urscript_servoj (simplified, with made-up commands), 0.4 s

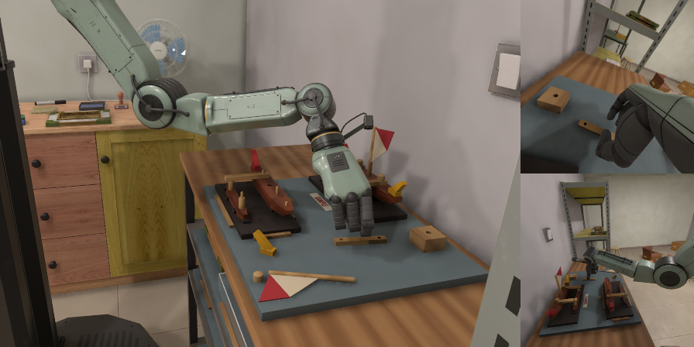R joints 25 31 70 -32 -76 75, 669 -381 887, 23 -4 -97, -9 -100 2, 12, tips 22 35 129, 24 78 130, 8 52 90, -14 49 79. Torso joints 690. Camera 337 -1093 1293, 17 92 -36, 98 -17 3
servoj([0.4386, 0.5367, 1.2269, -0.5608, -1.3329, 1.3114])
rq_move(229)
set_thumb([0.022, 0.035, 0.129])
set_index([0.024, 0.078, 0.130])
set_middle([0.008, 0.052, 0.090])
set_ring([-0.014, 0.049, 0.079])
set_torso([0.690])

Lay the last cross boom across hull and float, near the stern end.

servoj([0.4355, 0.5402, 1.1976, -0.5705, -1.3114, 1.3363])
set_thumb([0.022, 0.034, 0.129])
set_middle([0.008, 0.052, 0.089])
